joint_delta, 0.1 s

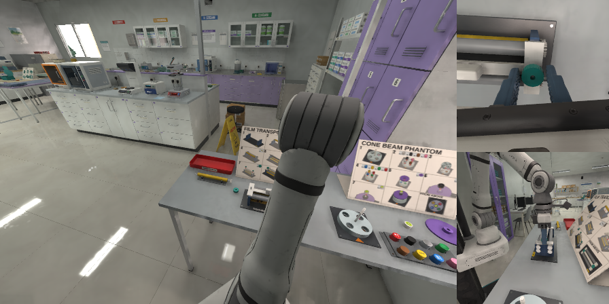R joints 63 14 118 0 48 155, 255 -388 93, 0 0 -100, -62 -78 0, 35. Torso joints 437. Base. Camera 0 105 638, 72 -42 -55, -51 -86 0

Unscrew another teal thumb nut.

R500499500500501595488 B500500500
